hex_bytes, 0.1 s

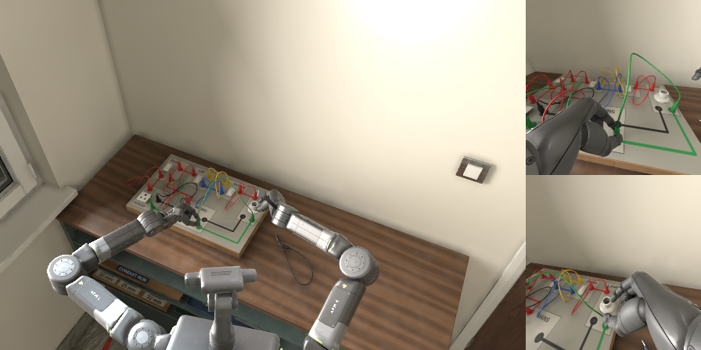R 9 1376 1122, -60 75 30, 42 -3 91, 11, tips 15 28 124, 15 66 126, 7 43 74, -10 40 66, -21 39 59. L -221 1451 1100, 63 77 4, 0 6 -100, 0, tips 16 -36 124, 16 -57 125, 7 -45 63, -10 -43 56, -22 -42 51. Base. Camera 2364, 1 74 68, 100 -2 0

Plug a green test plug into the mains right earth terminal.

800800800800800800E208008008008008008008008008008008008008008008007E87FD80D800800800FF0800800800800800800800800800800800800800800800800800800
